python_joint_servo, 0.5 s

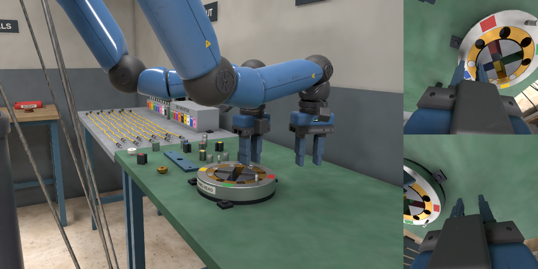R joints -3 24 74 0 -99 -63, 581 -186 934, 0 0 -100, 92 -40 0, 36. L joints -35 23 74 0 -97 -51, 487 -71 923, 0 0 -100, -100 -6 0, 29. Torso joints 799. Base. Camera -86 -719 1188, 53 82 -23, 84 -54 0
right.servo_j([-0.059, 0.422, 1.297, 0.002, -1.721, -1.098])
right.gripper.move(0.036)
left.servo_j([-0.613, 0.407, 1.284, -0.001, -1.690, -0.896])
left.gripper.move(0.029)
torso.move(0.799)
base.move(0.000, 0.000, 0.000)

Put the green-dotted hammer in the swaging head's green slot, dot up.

right.servo_j([-0.091, 0.428, 1.286, 0.002, -1.716, -1.066])
left.servo_j([-0.400, 0.359, 1.373, 0.001, -1.730, -1.519])
left.gripper.move(0.036)
